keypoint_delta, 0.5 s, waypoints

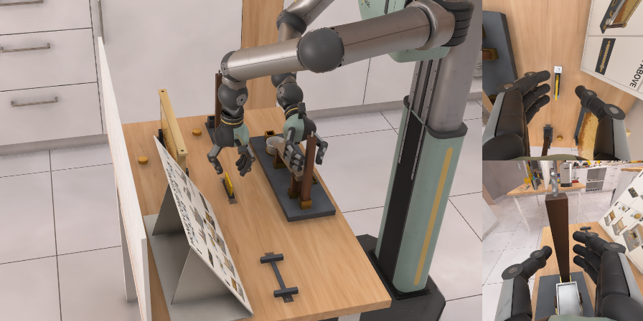R 216 1088 1506, 18 28 -94, -98 -1 -19, 33, tips 0 -27 145, 23 25 146, 0 25 146, -23 25 146. L 8 1134 1526, 0 100 0, -97 0 -26, 40, tips 0 30 145, 23 -28 146, 0 -28 146, -23 -28 146. Base. Camera 1266, 2 59 81, 100 -3 0

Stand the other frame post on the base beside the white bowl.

R492487539505499502496499500t500498500i500502500m500502500r500501500 L500500500496500499504500501t500500500i500500500m500500500r500501500 B500500500
